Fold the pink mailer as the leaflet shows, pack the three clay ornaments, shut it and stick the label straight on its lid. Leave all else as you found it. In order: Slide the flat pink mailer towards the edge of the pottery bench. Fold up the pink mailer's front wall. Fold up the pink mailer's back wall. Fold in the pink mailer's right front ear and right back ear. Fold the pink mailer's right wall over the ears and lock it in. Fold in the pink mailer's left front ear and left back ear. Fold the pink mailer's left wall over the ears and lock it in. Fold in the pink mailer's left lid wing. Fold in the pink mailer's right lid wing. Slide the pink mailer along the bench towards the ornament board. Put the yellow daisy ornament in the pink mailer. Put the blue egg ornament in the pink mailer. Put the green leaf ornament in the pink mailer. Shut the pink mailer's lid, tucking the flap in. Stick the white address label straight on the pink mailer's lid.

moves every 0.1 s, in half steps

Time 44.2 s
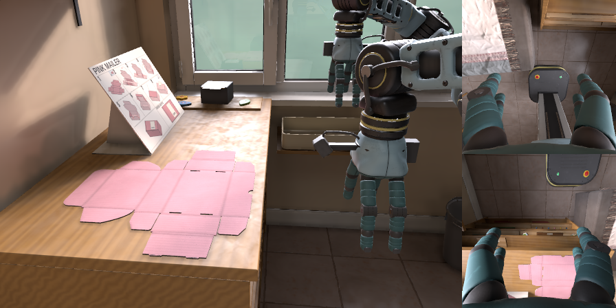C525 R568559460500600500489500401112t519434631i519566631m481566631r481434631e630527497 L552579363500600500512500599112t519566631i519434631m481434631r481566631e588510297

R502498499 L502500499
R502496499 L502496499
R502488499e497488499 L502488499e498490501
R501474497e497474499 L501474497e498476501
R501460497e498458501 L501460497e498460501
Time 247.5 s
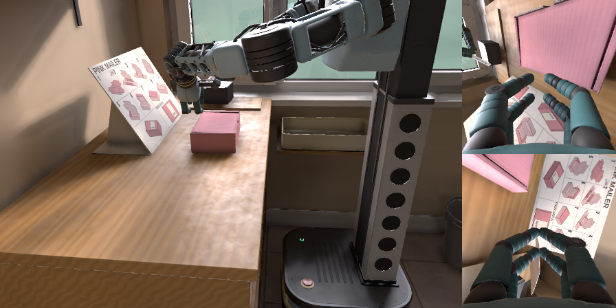C525 R490570575425560472444420479000t519494630i519507630m481507631r481494631e584516641 L474578515506574567493567426014t519515631i519485631m481485631r481515631e520527420

R546510387503410493500e471492499 L544482508
R542510388503410495500
R538512389504410497500 L508498500500500500500
R534516390503412495500 L504500499
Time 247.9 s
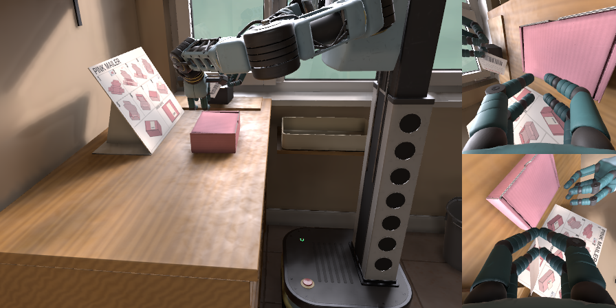C525 R497573557448563443458422453000t519494630i519507630m481507631r481494631e579515641 L478577515507574567493567426014t519515631i519485631m481485631r481515631e520525418

R532520390505412495500
R528522389506412497500
R525524387506412497500
R525524383504422499500
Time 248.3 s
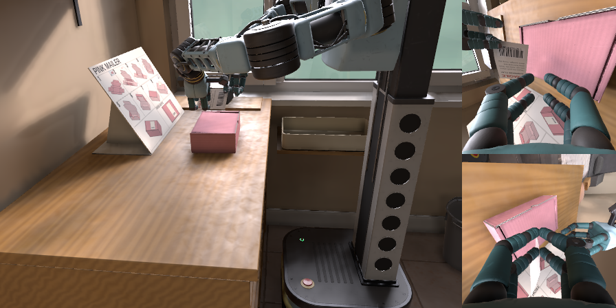C525 R501576540480566428482425436000t519494630i519507630m481507631r481494631e562515636 L478577515506574567493567426014t519515631i519485631m481485631r481515631e521525418

R524524388502438500500
R519516415500460500500e423518449
R513510451
hold
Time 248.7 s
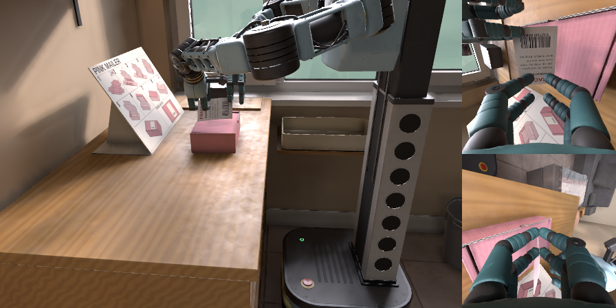C525 R504579527496567426496426433000t519494630i519507630m481507631r481494631e549518628 L478577515506574567493567426014t519515631i519485631m481485631r481515631e521525418

hold
hold
hold
hold
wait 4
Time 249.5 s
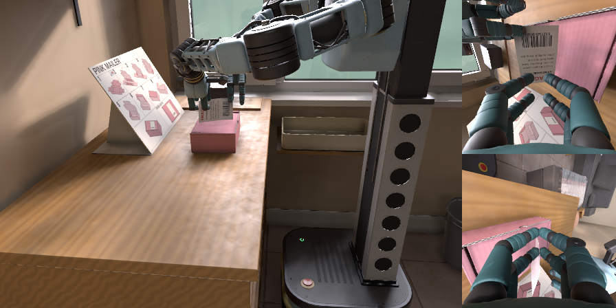C525 R504579527496567426496425433000t519494630i519507630m481507631r481494631e548518627 L478577515506574567493567426014t519515631i519485631m481485631r481515631e521525418

R502516500 L502500498
R502532500
R503540507
R503536516 L503500504
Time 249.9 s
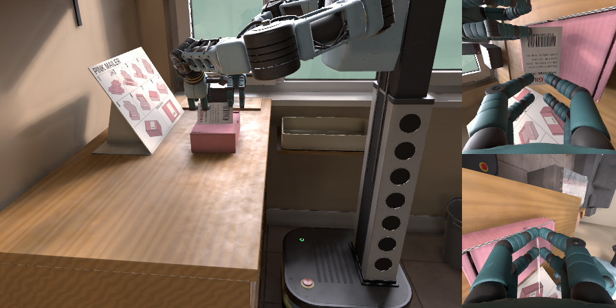C525 R504584528497567425497425434000t519494630i519507630m481507631r481494631e548520627 L478577515506574567493567426014t519515631i519485631m481485631r481515631e521526418

R504530520 L509504525
R502524520 L517512548
R503520516 L522522563
R502514512 L523532569
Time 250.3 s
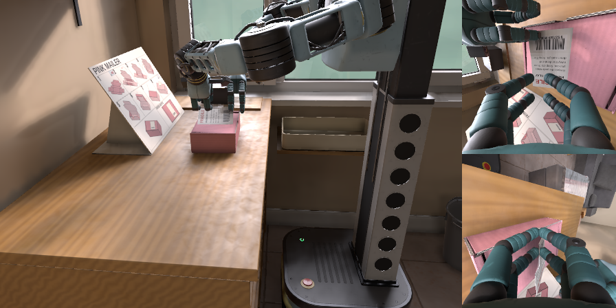C525 R505588530497567425496425434000t519494630i519507630m481507631r481494631e550523628 L480579522507574567493567426014t519515631i519485631m481485631r481515631e519527421

R501508508t500501499 L522544561
L518554550
L512552532e491520530
L509544517
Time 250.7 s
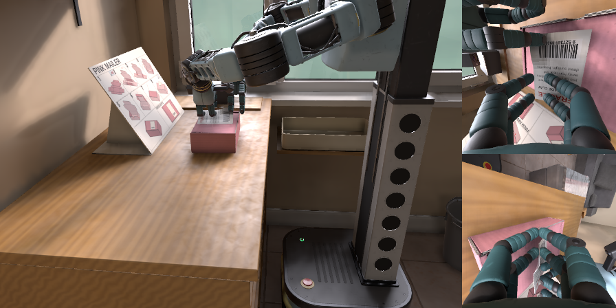C525 R505588531496567425496425434000t519493630i519507630m481507631r481494631e550523628 L482587529507574567493567426014t519515631i519485631m481485631r481515631e517530428

L505534505
L504528499
hold
L502512500
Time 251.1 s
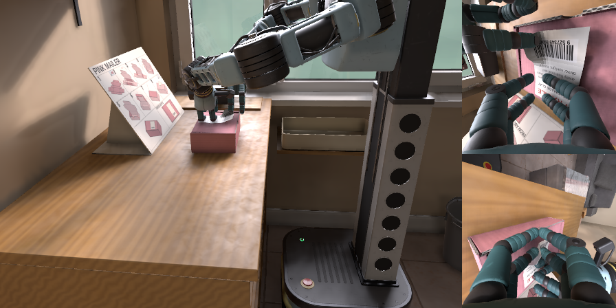C525 R505589531496567426496425433000t519493630i519507630m481507631r481492631e550523628 L482591530506574567493567426011t519512630i519485631m481485631r481512630e517532429

Rt500502500r500504498 Lt499504501
Lr500504501
Lt499506502r500506502
Rt500502499 Lt500507502
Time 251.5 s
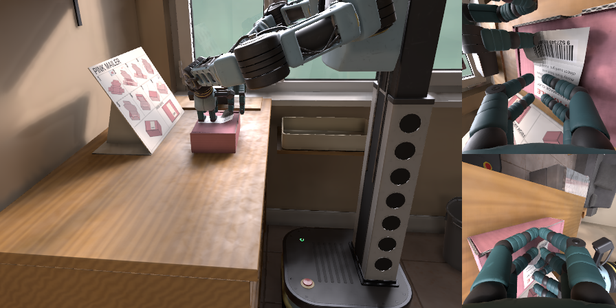C525 R505589531497567426496425433000t519493631i519507630m481506630r481492631e550523628 L482591530506574567493567426010t518511630i519485631m481485631r481511629e517532429

Lt500508503r500508503
hold
Lt500509503r500509503
Lr500509503
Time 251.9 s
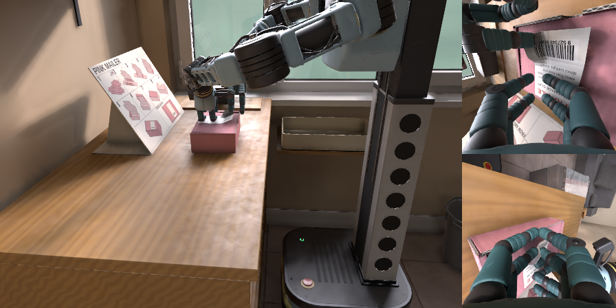C525 R505589531496567426496425433000t519494630i519507630m481506630r481491631e550523628 L482591530506574567493567426011t519512630i519485631m481485631r481512630e517532429

Lt500509503r500510503
Rt500499500i500500499m500499500r500502499 Lt500510503r500510503
Rt500494500i500505500m500505500r500497499 Lr500511503
Rt500492501i500508501m500509501r500494500 Lt500510503
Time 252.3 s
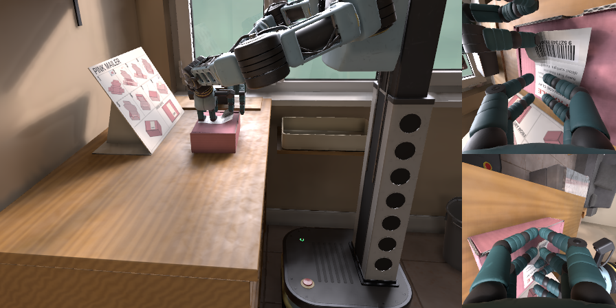C525 R505588531497567426496425433002t519490630i519509630m481508631r481490631e550523628 L482590530506574567493567426012t519513631i519485631m481485631r481513630e517532429

Rt500493501r500494500 Lt500510503r500511503
Ri500505501r500495500 Lt500510502r500512503
Rt500498500m500503500r500496499 Lt500511502
hold
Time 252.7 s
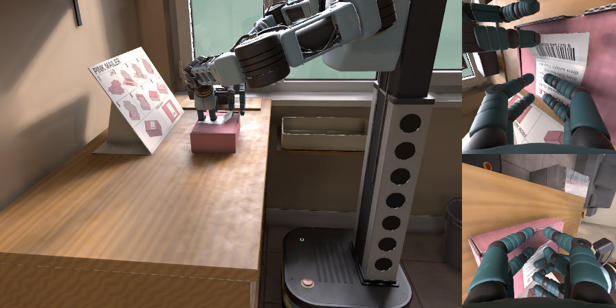C525 R505588531496567425497425434013t519485631i519515631m481515631r481484631e550523628 L482590530506574567493567426014t519514631i519485631m481485631r481514630e517532429

Ri500501500 Lt500510503r500512504
R500498500r500498500 L502512498t500510503
R500494502 L502514498r500513504
R501494508r500499501
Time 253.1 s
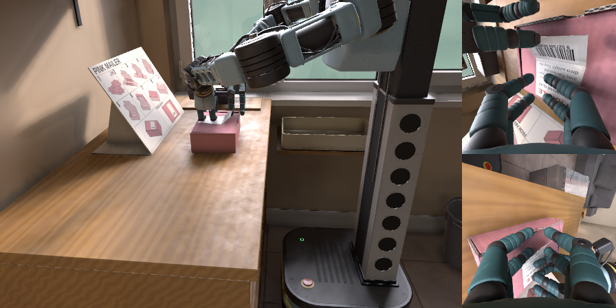C525 R505588531496567425497425434014t519485631i519515631m481516631r481482631e550523628 L482590530506574567493567426013t519514631i519485631m481485631r481513631e517532429

R503494516 Lt500511503
R502496522r500501500
R503496528r500501500 Lr500515503
R503498526r500502500 Lt500512503
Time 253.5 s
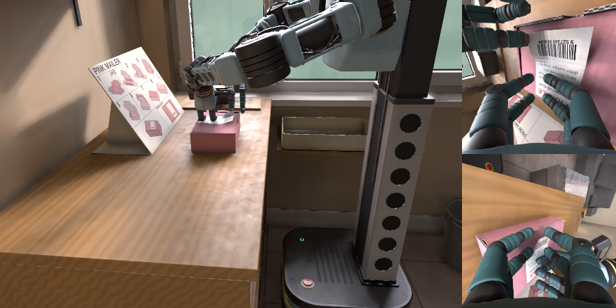C525 R505587535496567425497425434014t519485631i519515631m481516631r481483631e552523630 L482590530506574567493567426013t519514631i519485631m481485631r481513631e517532429

R503498526 Lr500516503
R503498524 Lr500516504
R503498524e514492510 Lt500513503
R501500518 Lr500517504
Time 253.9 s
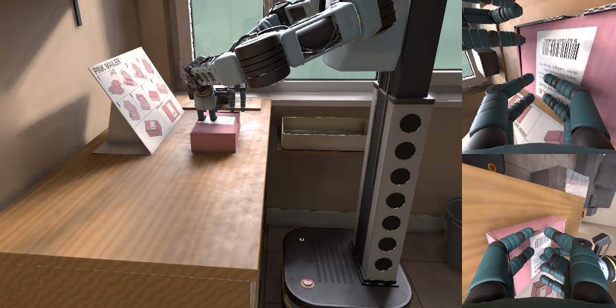C525 R506587538496567425497425434014t519485631i519515631m481516631r481484631e555523631 L482590530506574567493567426013t519514631i519485631m481485631r481513631e517532429

R500500510
Lr500517504
hold
Lt500513503r500518504
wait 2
Lr500519504
hold
Lt500513503
hold
Lt500514503r500520504
hold
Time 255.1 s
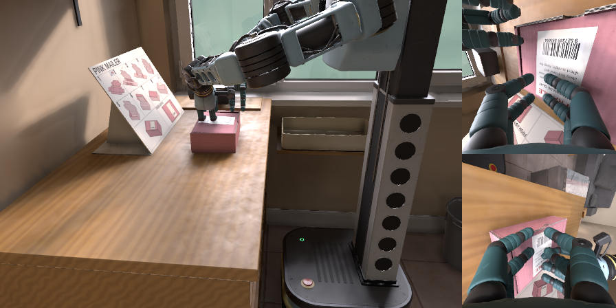C525 R506587539496567425497425434014t519485631i519515631m481516631r481484631e556522632 L482590530506574567493567426014t519515631i519485631m481485631r481514631e517532429

hold
R502490534 L504512497r500520504
R505478568 L504508497
R508466596 Lr500520504
R510460608 L506510497t500513503r500520504
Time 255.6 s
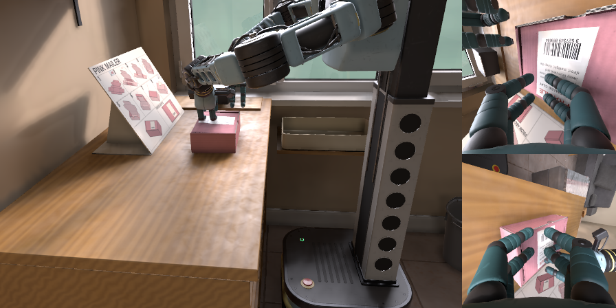C525 R506585547496567425496425434014t519485631i519515631m481516631r481484631e562521635 L482590530506574567493567426015t519516631i519485631m481485631r481515631e517532429

R513460610 L515510493
R513460612 L525512493t500511503
R513458612 L535512491
R512460608 L541512492t501510502r500518503
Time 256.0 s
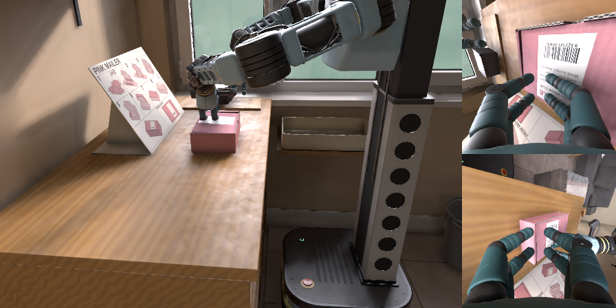C525 R508579564496567426497425433014t519485631i519515631m481516631r481484631e574517639 L484589530505574567492567427017t518517632i519485631m481485631r481517632e517531427

R509470578 L544514494t501509502r500517503
R507482546 L544514494t501508502r500516503
L542514494
L542514494t501507501r500515502
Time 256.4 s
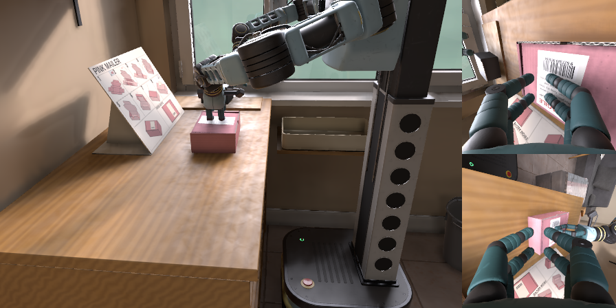C525 R509575574496567425497425434014t519485631i519515631m481516631r481484631e580516641 L490590529505574567492567426017t518518632i519485631m481485631r481517632e518531425

R500498500 L544512494t501506501
L544512496r500514502
L534512506t501505501r500514503
L524510518r500513503
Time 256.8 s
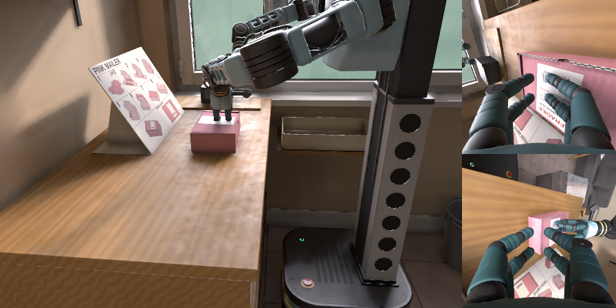C525 R509575575496567425497425434014t519485631i519515631m481516631r481484631e580516641 L495590529505574567492567426017t519518632i519485631m481485631r481517631e519531423

L515510528t501504501e486500525
L510510531r500512503
L493510528t500497499i500503499m500503499r500499500
L477510519t499493497i500508497m500508497r500491497
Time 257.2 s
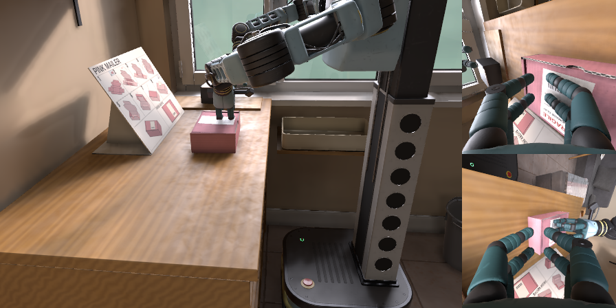C525 R509575574496567426497425433014t519485631i519515631m481516631r481484631e579516641 L496590532506574567492567426016t519517631i519485631m481485631r481516631e518530426

L464510513t499491497i500511496m500511496r500488496
L457504508
L456498504t500497500i500503499m500503499r500496499
L456496502t500505502i500491503m500491503r500508502
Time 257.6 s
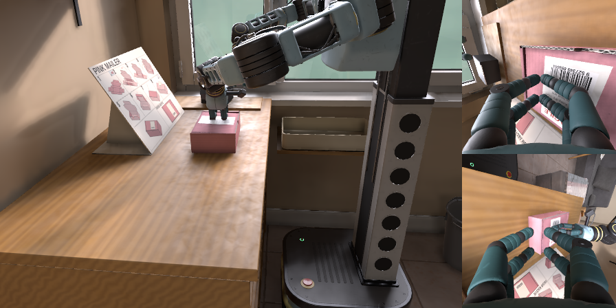C525 R509575575496567425496425434014t519485631i519515631m481516631r481484631e580516641 L490591534507574567493567426000t518509629i519494627m481494628r481507628e516532429

L458498502t500506502r500508502
L457500500i500492503m500493503r500507503
L466502482t500504501r500505502
L476502460t500504502r500506503
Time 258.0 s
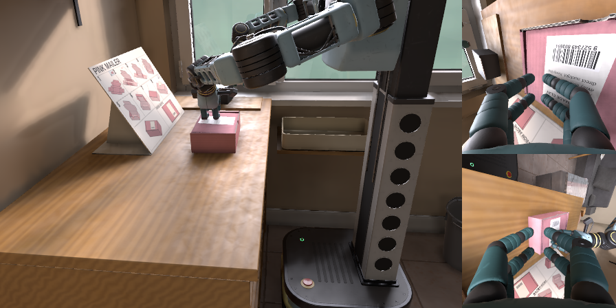C525 R509575575496567425497425434014t519485631i519515631m481516631r481484631e580516641 L484591535507574567493567426011t519512630i519486631m481486631r481511629e516533432

L485502442
L494504434t500505502r500508503
L510504447t500505502e517494460
L526504465t500506501r500509502e514492467
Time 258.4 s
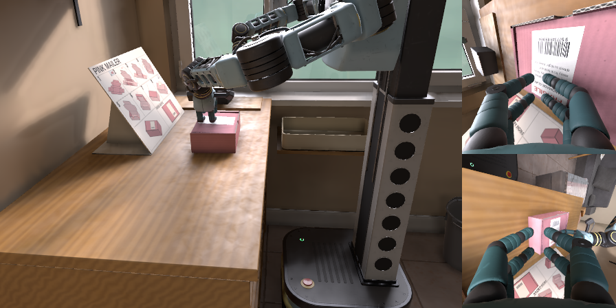C525 R509575575496567425497425434014t519485631i519515631m481516631r481484631e580516641 L482591526506574567493567426011t519513631i519485631m481485631r481511630e518532426

L541504480e511492473
L549506489t500506501r500510502e512494475
L551506490t500506502r500510503
L551506492
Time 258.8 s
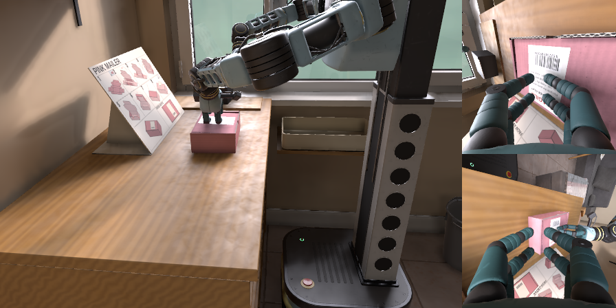C525 R509575575496567425496425434014t519485631i519515631m481516631r481484631e580516641 L488590524506574567492567426013t518515631i519485631m481485631r481513630e520531422

L551506492r500510503
L552504494
L540490495
L525472493
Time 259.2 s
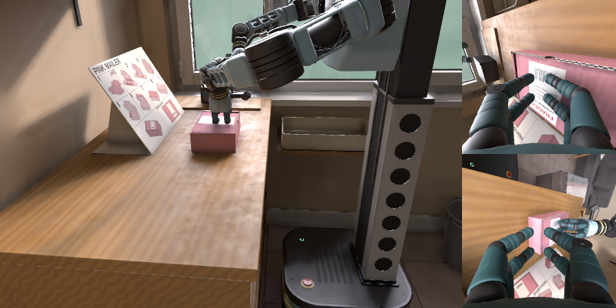C525 R509575575496567425496425434014t519485631i519515631m481516631r481484631e580516641 L494590523506574567492567426015t518516632i519485631m481485631r481515631e522530419

L510444480t501504501r500509502
L499420462t500499500r500503501
L492412434t500496499r500495499
L488420413r500493498e541456437
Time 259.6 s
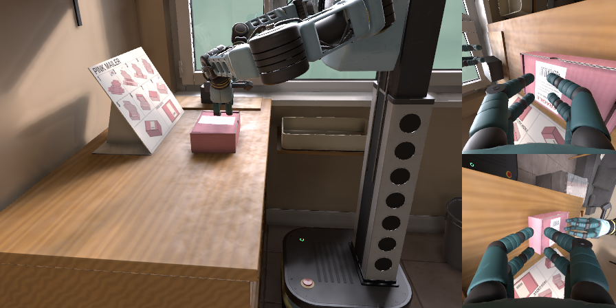C525 R509575575496566425496425434014t519485631i519515631m481516631r481484631e580516641 L495581519506574567493567426017t519518632i519485631m481485631r481522633e524526414

L484434395t500497499
L482448383r500496499
L481458379
L482466381
